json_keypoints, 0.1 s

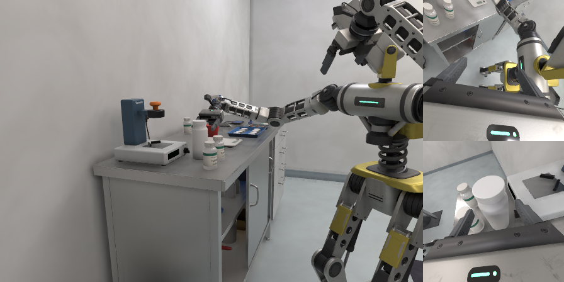R 533 -508 1037, 69 58 -44, 64 -77 0, 90. L 311 56 1289, -27 -70 -66, -96 15 23, 110. Camera 1023 720 1257, -39 -90 -21, -92 40 -2
{"right": {"points": [450.4, -577.0, 1089.2, 497.6, -465.4, 1036.6, 568.6, -549.9, 1036.7]}, "left": {"points": [343.9, 140.1, 1368.8, 248.9, 66.3, 1304.3, 373.8, 46.5, 1274.0]}}

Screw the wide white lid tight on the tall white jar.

{"right": {"points": [458.2, -580.8, 1054.6, 503.4, -462.6, 1016.8, 579.0, -543.0, 1016.7]}, "left": {"points": [344.0, 140.1, 1368.7, 249.0, 66.3, 1304.2, 373.9, 46.5, 1273.9]}}
